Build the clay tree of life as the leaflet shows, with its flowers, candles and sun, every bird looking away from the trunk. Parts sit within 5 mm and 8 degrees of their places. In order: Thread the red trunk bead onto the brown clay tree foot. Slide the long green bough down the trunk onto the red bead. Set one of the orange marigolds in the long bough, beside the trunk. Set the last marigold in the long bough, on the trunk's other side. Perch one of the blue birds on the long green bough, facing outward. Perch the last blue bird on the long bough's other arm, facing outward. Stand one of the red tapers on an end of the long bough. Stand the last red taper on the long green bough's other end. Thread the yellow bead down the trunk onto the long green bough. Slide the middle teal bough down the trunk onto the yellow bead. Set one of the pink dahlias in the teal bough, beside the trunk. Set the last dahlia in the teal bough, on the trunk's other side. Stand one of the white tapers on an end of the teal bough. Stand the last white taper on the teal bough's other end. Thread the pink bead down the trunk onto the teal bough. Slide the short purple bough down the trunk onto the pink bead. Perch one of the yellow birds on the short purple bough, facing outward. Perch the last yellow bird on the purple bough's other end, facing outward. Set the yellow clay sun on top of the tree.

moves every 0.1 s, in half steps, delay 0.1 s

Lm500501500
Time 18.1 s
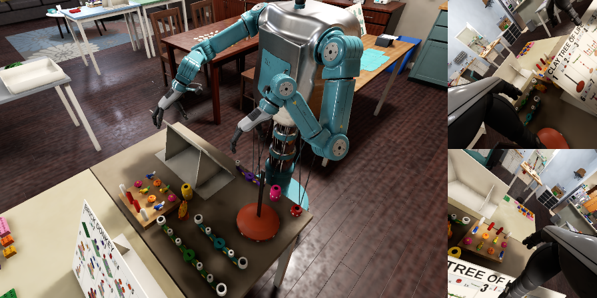C541 R445645455500600500409500458096t515488623i521606624m504606625e476607538 L519640412500600500591500542096t515512623i521394624m504394625e589644411

R500482503 L507488493506504500500t500494501i500506501m500506500e506490483
R500456508 L519468482514508503500t500489501i500511501m500512500e516474456
R497426523499500504500 L538454468525514503500t500489501i500512501m500512500e539458437
R495408541497500506500 L558450457535520502500t500488500i500511500m500512500e566448433
R492400558497500508500 L573460448542522500500t500493501i500503500m500502500e594446450
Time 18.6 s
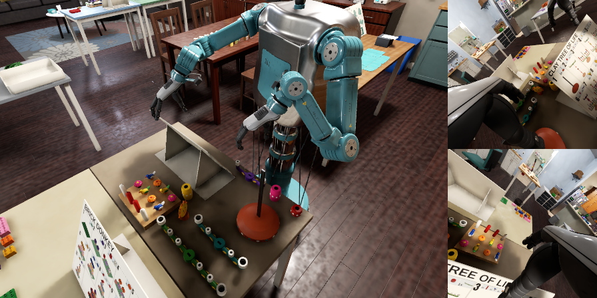C541 R445634458499600499409498458096t515488623i521606624m504606625e474604540 L524633408500599513594496535079t515501624i521407626m504406625e593639403

R491402571496500510500 L581480446544524502500t501479500i500512500m500506500e609454474
R489404578496500510500 L585510447541524502500t500498500i500502500m500503500e613466501
R489410583496500510500 L584542451537522503500t500489499i500508500m500506500e600480522
R489410586496500510500 L575570457531520503500t499508499i500496500m500501500e572502539
R488414588497500508500 L568590464527518504500m500499500
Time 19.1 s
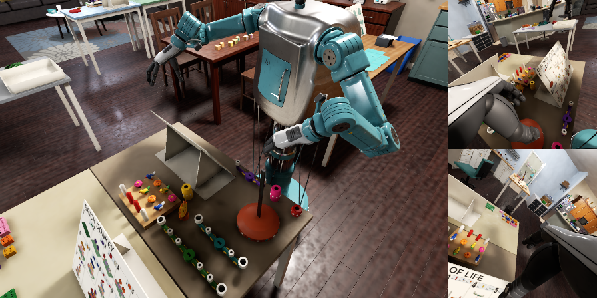C541 R443611476490599495410489458096t515488623i521606624m504606625e469595556 L543632396504589545599489513058t516488625i521416626m504413625e619629398

R488414588497500508500 L561604471521516504500
R488416590496500510500 L554612475516514504500
R489418589496500510500 L547618482513512504500
R489422586496500510500 L541620485511512506500
R489432572497500508500 L537624489508510506500
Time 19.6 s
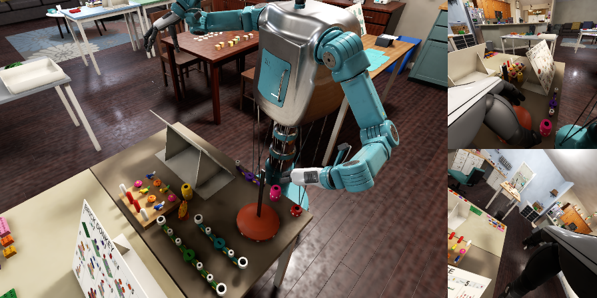C541 R440588499481598491411479459096t515488623i521606624m504606625e470586575 L559659389506579561600493498067t515494624i521412626m504412625e626634409

R491448554 L533624490506508506500
R495470532 L528624495503506506500
R497488514500502500500 L525620497499504504500
L518604502
L513580504496500501500
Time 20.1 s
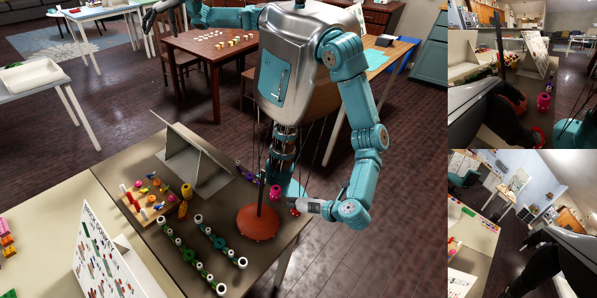C541 R438577511477597489412474460096t515488623i521606624m504606625e472582584 L568694387506576565600500491067t515494624i521412626m504412625e621638411

L507548504
L504520504
hold
hold
L500502500t500498500i500499499m500501500
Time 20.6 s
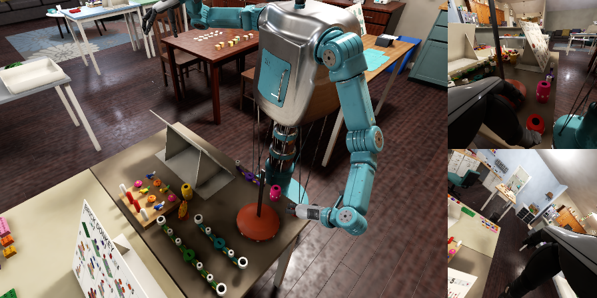C541 R438577511477597489412474460096t515488623i521606624m504606625e472582584 L569703388506577564600500491067t515494624i521412626m504412625e617639411

L500516506t500494500i500503499m500505500
L498532513i500504500
L498542518t500494500i500506500m500505500
L500546520t500495500i500506500m500505500
L501542518t500496500i500505500m500505500
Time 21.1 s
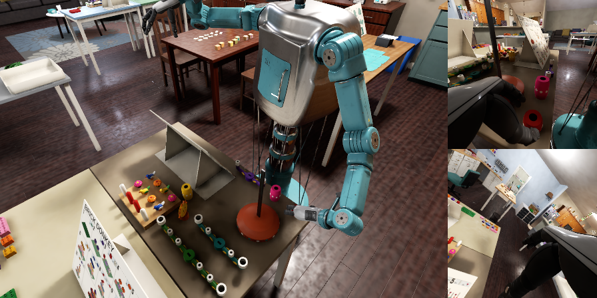C541 R438577511477597489412474460096t515488623i521606624m504606625e472582584 L569710391506577564600500491055t515488624i521417625m504418625e615641412

L500534517t500496500i500505500m500505500
L501524513t500496500i500505500m500505500
L501514507i500505500m500505500
L500506503t500496500i500505500m500505500
Li500504500m500505500
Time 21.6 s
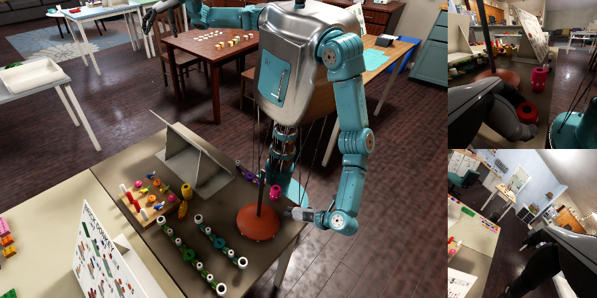C541 R438577511477597489412474460096t515488623i521606624m504606625e472582584 L569717395506577564600500491042t515482624i521425625m504426625e612642412

Lt500496500i500504500m500499500
Lt500497500i500501500m500501500
Lt501490498i500506499m500504499
Lt502483496i500511498m500507498
Lt502481496i499512497
Lt501481496i499513497m500508498
hold
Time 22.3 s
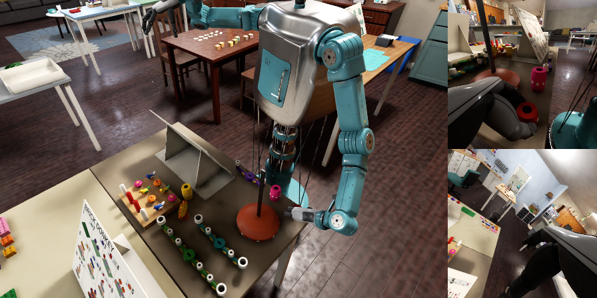C541 R438577511477597489412474460096t515488623i521606624m504606625e472582584 L569717395506577564600500491036t515479624i521428625m504428625e612642413

hold
L499472499
L494442494
L486414489
L478396483500496500500
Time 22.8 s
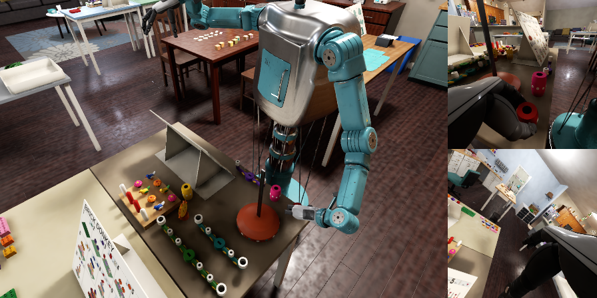C541 R438577511477597489412474460096t515488623i521606624m504606625e472582584 L569711394506577564600500491036t515479624i521428625m504429625e616642414

L471388479501492501500
L468386476503490500500
L466386474503488500500
L465388473501484501500
L463390474501482501500
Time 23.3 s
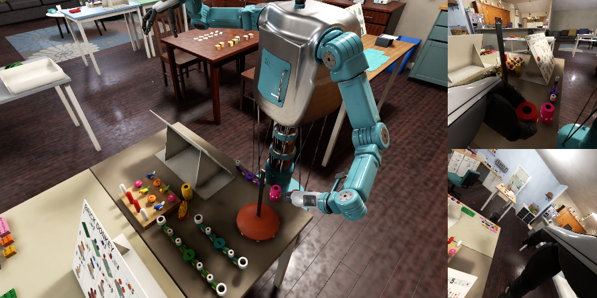C541 R438577511477597489412474460096t515488623i521606624m504606625e472582584 L562685389502577564600499497036t515479624i521428625m504429625e623638413

L462390473500482500500
L459392476501480501500
L456394478501478501500
L452400485501474501500e482492476
L445406492500472500500e479496479
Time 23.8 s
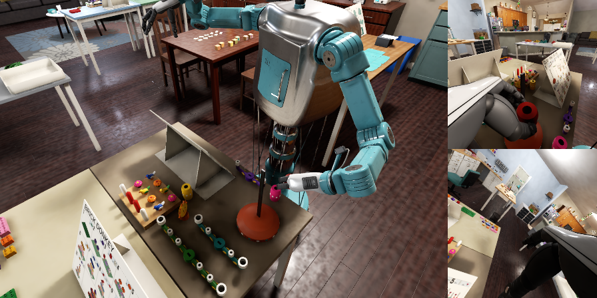C541 R438577511477597489412474460096t515488623i521606624m504606625e472582584 L550654382490577563599500516036t515479624i521428625m504429625e623634407

L433424504501470501500
L426444513501470501500
L435474522501480501500
L450498521501490501500
L473506512
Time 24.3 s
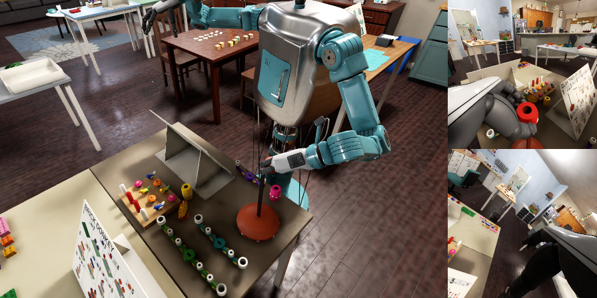C541 R438577511477597489412474460096t515488623i521606624m504606625e472582583 L533636384475577559592500538036t515479624i521428625m504429625e617634403

L490502504
hold
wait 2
L500502500499500499500
L500504500
L500508500497500500500
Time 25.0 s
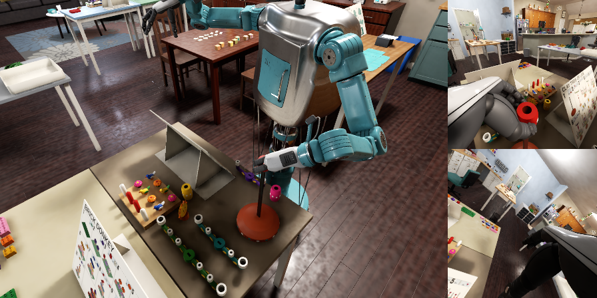C541 R438577511477597489412474460096t515488623i521606624m504606625e472582583 L529637385474577559592500540036t515479624i521428625m504429625e615635403

L500510500
L500512500
L500512500
L500512500
L501512499
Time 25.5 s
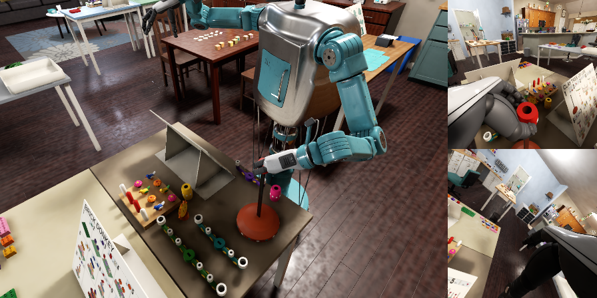C541 R438577511477597489412474460096t515488623i521606624m504606625e472582584 L529640385474577558592500540036t515479624i521428625m504429625e615636404

L501512499
L500510500
L500508500
hold
hold
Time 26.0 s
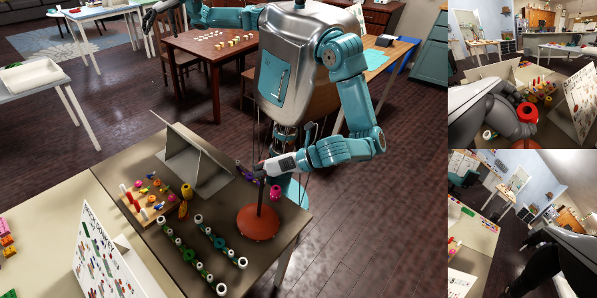C541 R438577511477597489412474460096t515488623i521606624m504606625e472582584 L529643385474577558592500540036t515479624i521428625m504429625e616636405

L500504500
L500522500
L500544500
L500566500
L500580500
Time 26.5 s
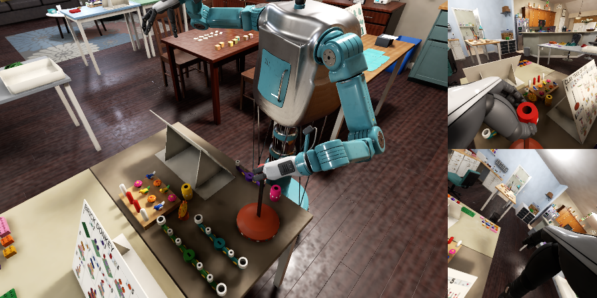C541 R438577511477597489412474460096t515488623i521606624m504606625e472582584 L529647385474577558592500540036t515479624i521428625m504429625e616638407

L500586500
L500586500
L500588500
L500588500
L500586500
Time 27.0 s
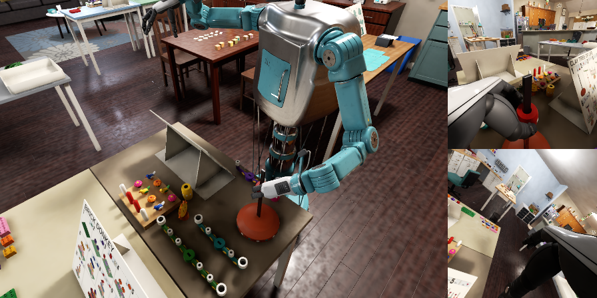C541 R438577511477597489412474460096t515488623i521606624m504606625e472582583 L529667385474577558592500540036t515479624i521428625m504429625e615642414

L500586500
L500588500
L500586500
L500580497
L501572499
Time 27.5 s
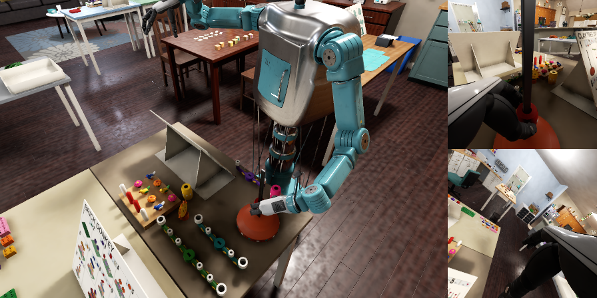C541 R438577511477597489412474460096t515488623i521606624m504606625e472582583 L529691385474577558592500540036t515479624i521428625m504429625e610645418

L500554500
L500536500
L500518500
L500506500
hold
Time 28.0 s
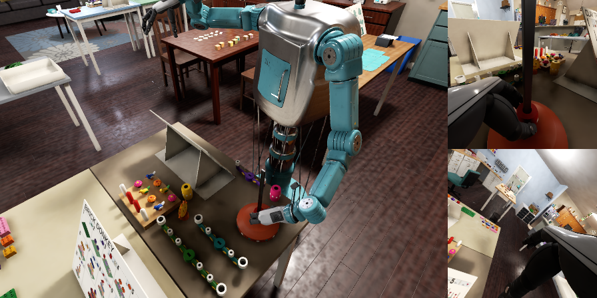C541 R438577511477597489412474460096t515488623i521606624m504606625e472582583 L529706385474577558592501540036t515479624i521428625m504429625e605647418

L500502500499500499500
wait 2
Lt501485497i500510498m500505499
L500500500t500495499i500503499m500502499
L500498500t500501500i500499500m500499500
L501496499t500501500i500499500m500499500
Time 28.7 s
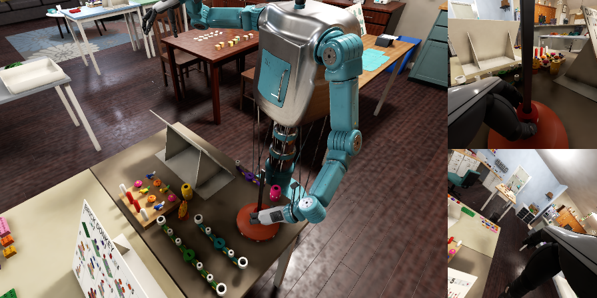C541 R438577511477597489412474460096t515488623i521606624m504606625e472582584 L529706385475578557592500540037t515480624i521428625m504429625e605647418

L504484490t500501500i500498500m500498500
L507470482t500502500i500498500m500498500
L512446469t500505500i500495500m500493500
L509424460t500510500i500490500m500489500
L492402455500498500500i500491500m500490500e505480468
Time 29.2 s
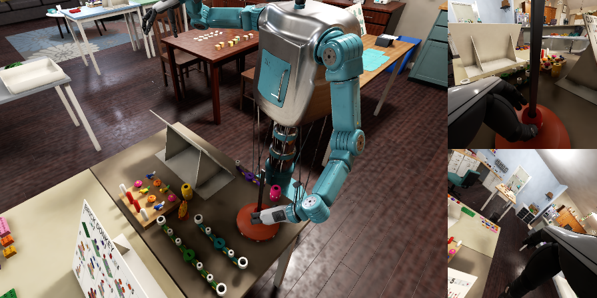C541 R438577511477597489412474460096t515488623i521606624m504606625e472582584 L531699381475578557592500540044t515483624i521424625m504424626e607645416

L468392456500496500500i500494500
L442402470499484499500
L421420485499470499500
L411434498496458499500
L408444503496454499500
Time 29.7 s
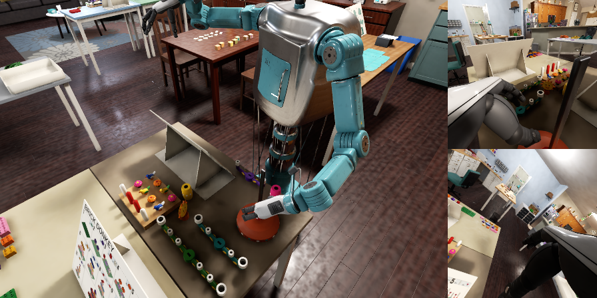C541 R438577511477597489412474460096t515488623i521606624m504606625e472582584 L520675372469579553586500551062t515492624i521415625m504415626e605642409

L412454508496454499500e445522526
L418462508497458497500
L435472508499468499500
L455480505499478499500
L477490503499488499500
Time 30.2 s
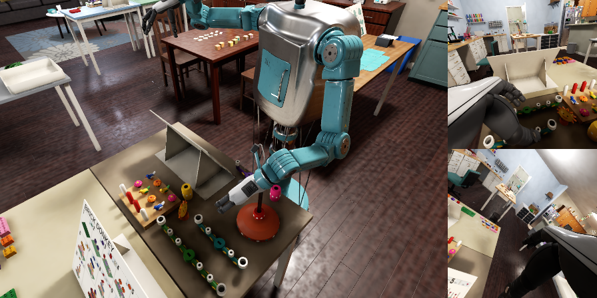C541 R438577511477597489412474460096t515488623i521606624m504606625e472582584 L498663373454581536562500579062t515492624i521415625m504415626e592646415

hold
hold
hold
B502504498
B507515491
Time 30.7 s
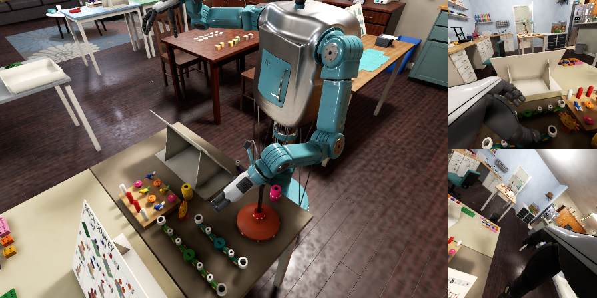C541 R438577511477597489412474460096t515488623i521606624m504606625e472582584 L495662373453582533558500582062t515492624i521415625m504415626e589646416

B513529482
B518541475
B521546472
B520543474
B515533479
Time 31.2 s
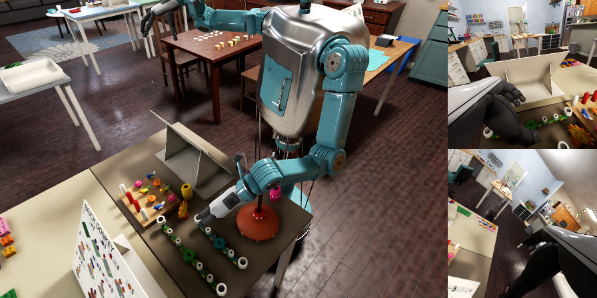C541 R439577501476597491409474467096t515488623i521606624m504606625e478582573 L484662359455581537564500577062t515492624i521415625m504415626e582646398

L499498504 B509519487
hold
hold
hold
hold
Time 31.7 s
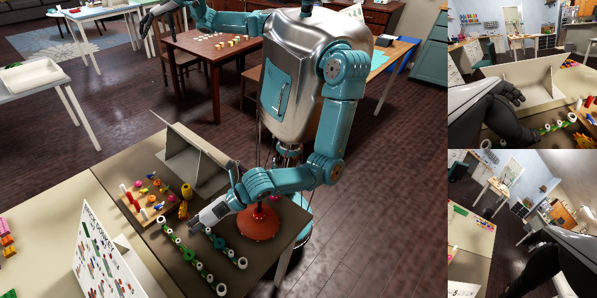C541 R438577499476597492408474470096t515488623i521606624m504606625e481582566 L479662355457582538567500575062t515492624i521415625m504415626e578646387

hold
hold
hold
hold
R499510499e496516493 L500510500e503508497
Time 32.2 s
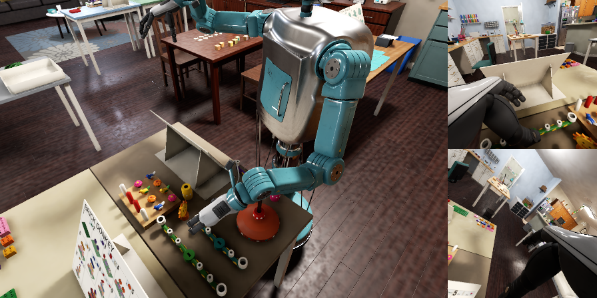C541 R438577499476597492408474470096t515488623i521606624m504606625e481582566 L479662355457582538567500575062t515492624i521415625m504415626e578646387

R499526499e492542486 L500526500e504522493
R499542499e489560483 L500544500e506536492
R497552500e489566486 L500552500e506542494
R499550501e490562487 L500550500e506542494
R500546500e490556487 L500544500e504540493
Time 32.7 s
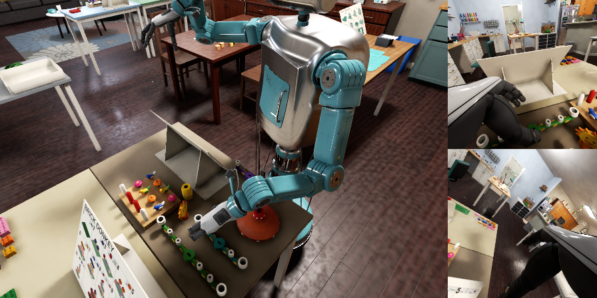C541 R438587498476597492408475470096t515488623i521606624m504606625e479593564 L479672355457582538567500575062t515492624i521415625m504415626e579653386

R500540500e489552486 L500540500e503540492
R501532501e486548483 L500532500e502540490
R503518500e486534483 L500518500e502530487
R503504500e492516489
hold
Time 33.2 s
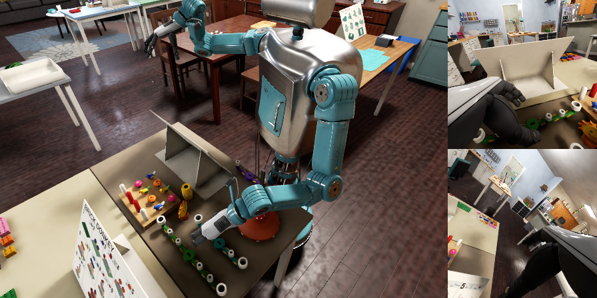C541 R438594498476597492408474470096t515488623i521606624m504606625e476606560 L479679355457582538566500575062t515492624i521415625m504415626e580663384

hold
hold
hold
Le509492486
R500500500 L500500500e522480465
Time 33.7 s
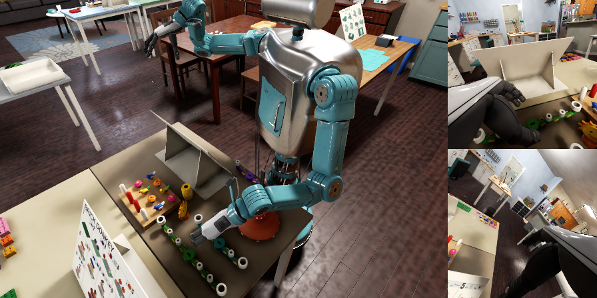C541 R438594498476597492408474470096t515488623i521606624m504606625e475607560 L479679355457582538567500575062t515492624i521415625m504415626e580663383

Le529472452
Le529468449
Le526464449
Le517472463
hold
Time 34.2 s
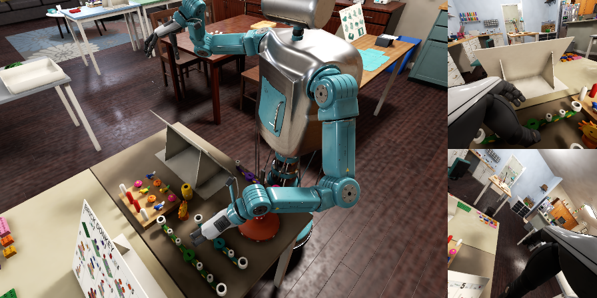C541 R438594498476597492408474470096t515488623i521606624m504606625e475607560 L479679355457582538566500575062t515492624i521415625m504415626e586656372

hold
L499496501
L493472501501500499500
L483444500501498496500
L463426497503492492500
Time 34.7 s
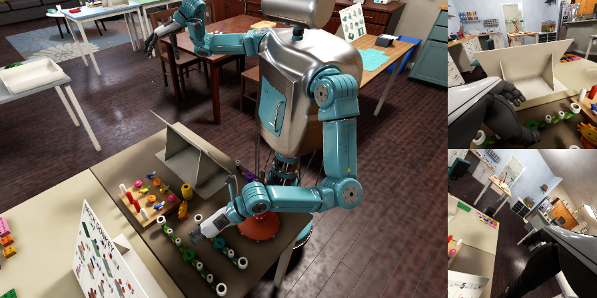C541 R438594498476597492408474470096t515488623i521606624m504606625e475607560 L478675355457582539566499575062t515492624i521415625m504415626e586654369

L448434492504484490500
L448498490503476494500
L458570488497474500500
L470612490494480503500
L482622493494486503500
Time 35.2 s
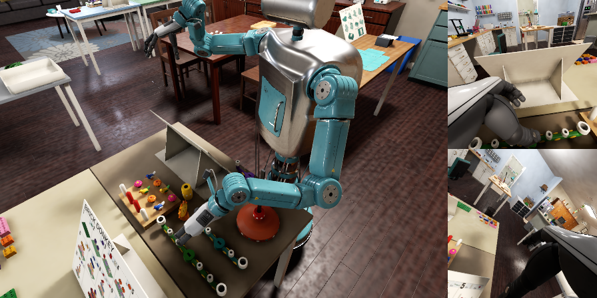C541 R438594498476597492408474470096t515488623i521606624m504606625e475607560 L467675353455583532553496585062t515492624i521415625m504415626e571654370

L490626496496492504500
L494620497496496504500
L499600499e497512523
L501572499
L503538500
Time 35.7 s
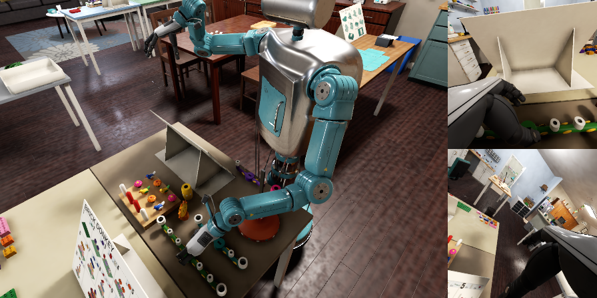C541 R438594498476597492408474470096t515488623i521606624m504606625e475607560 L464702352451583528548499588062t515492624i521415625m504415626e570660380

L503514500
hold
hold
L499518499t500495500i500503500m500503500
L499536499t500493500i500505500m500505500
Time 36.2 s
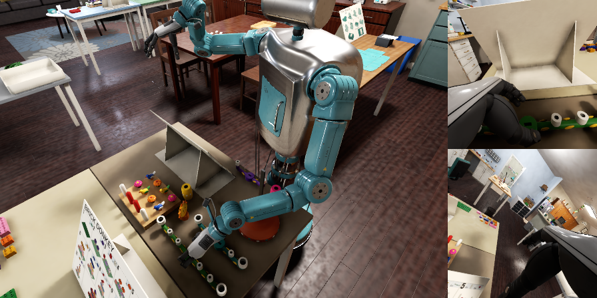C541 R438594498476597492408474470096t515488623i521606624m504606625e475607560 L464707352451583527548499588062t515492624i521415625m504415626e569660381

L500544500i500505500m500505500
L501544501497500500500t500495500i500505500m500505500
L500534500t500496500i500505500m500505500
L500522500i500505500m500505500
L500510500t500497500i500505500m500506500
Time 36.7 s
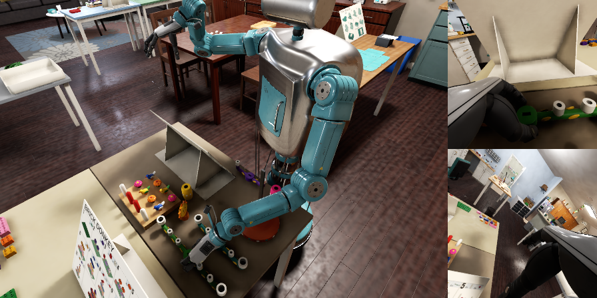C541 R438594498476597492408474470096t515488623i521606624m504606625e476607560 L464717351451583526548500588045t515483624i521423625m504423626e567661383

Lt500496500i500505500m500506500
Lt500496500i500505500m500506500
Lt500496500i499500500m500506500
Lt501494499i500504499m500502499
Lt502482496i500512497m500506497
Lt503471491i500519495m500510496
hold
Lt501480495i499514497m501507498
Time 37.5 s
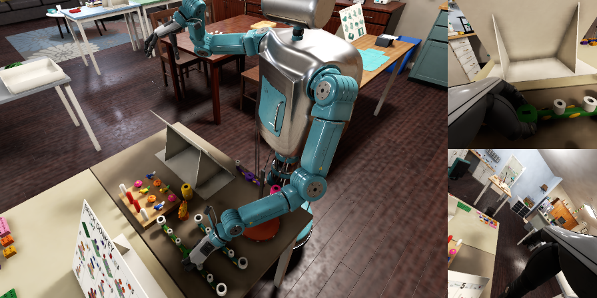C541 R438594498476597492408474470096t515488623i521606624m504606625e476607560 L464718351451583526548501588034t515478624i522428625m504429625e566661383

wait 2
L500474500
L499444499
L497410497501508501500t502478494i499515496m500508497
L500394497500516500500t503475493i499517495m500509497
L499388499500528500500t504472491i499519494m500510496
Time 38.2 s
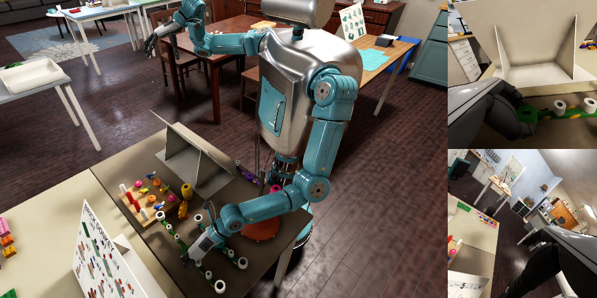C541 R438594498476597492408474470096t515488623i521606624m504606625e475607560 L464708351452583528550500587035t514478624i521428625m504429625e569660381

L497392497500538500500t504470490i499520494m500511496
L497400497500546500500
L496406496500550500500m501510497
L496414496503554500500
L496424496503552500500
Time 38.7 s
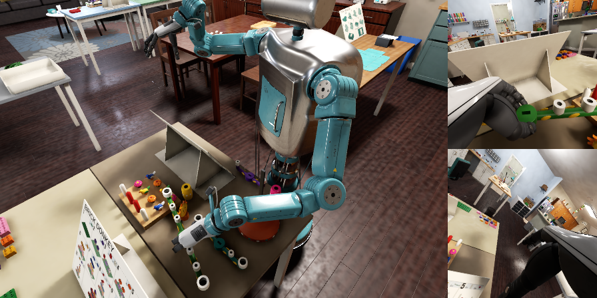C541 R438594498476597492408474470096t515488623i521606624m504606625e476607560 L464682352464584541576500565034t515478624i521429625m503429625e571648364

L496438496501542501500
L497454497500530503500
L499474499501516501500
L500490500500506500500
L500498500
